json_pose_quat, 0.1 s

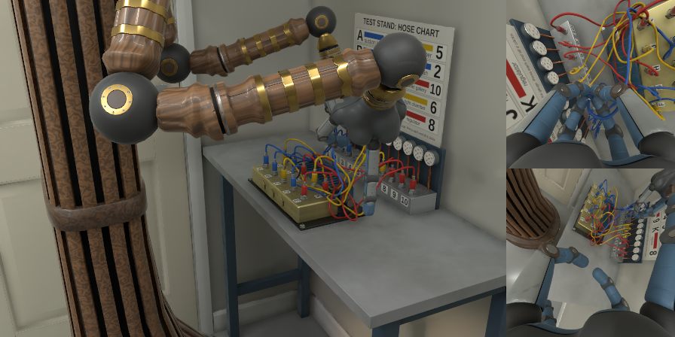R 359 -366 1130, 19 68 -71, 96 -27 0, 18, tips 0 -18 162, 146 0 157, 0 19 163, -146 0 158. L 582 -19 1045, 22 -23 -95, -90 -42 -10, 8, tips 0 12 178, 14 0 179, 0 -15 178, -14 -1 178. Camera -202 -1204 1485, 35 86 -38, 92 -39 -3
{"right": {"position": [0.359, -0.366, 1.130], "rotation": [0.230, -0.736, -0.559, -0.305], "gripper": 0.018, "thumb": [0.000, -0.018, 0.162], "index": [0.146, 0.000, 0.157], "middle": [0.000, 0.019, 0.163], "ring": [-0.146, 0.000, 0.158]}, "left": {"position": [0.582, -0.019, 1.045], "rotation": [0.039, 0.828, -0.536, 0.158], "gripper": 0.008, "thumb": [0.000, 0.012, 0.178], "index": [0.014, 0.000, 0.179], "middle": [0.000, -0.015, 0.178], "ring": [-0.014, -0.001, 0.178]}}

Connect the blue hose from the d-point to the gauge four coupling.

{"right": {"position": [0.359, -0.367, 1.130], "middle": [0.000, 0.020, 0.163]}, "left": {"position": [0.607, 0.010, 1.034], "rotation": [0.012, 0.868, -0.481, 0.124], "gripper": 0.000, "thumb": [0.000, -0.017, 0.157], "index": [-0.028, 0.000, 0.145], "middle": [0.000, 0.026, 0.146], "ring": [0.026, 0.000, 0.146]}}
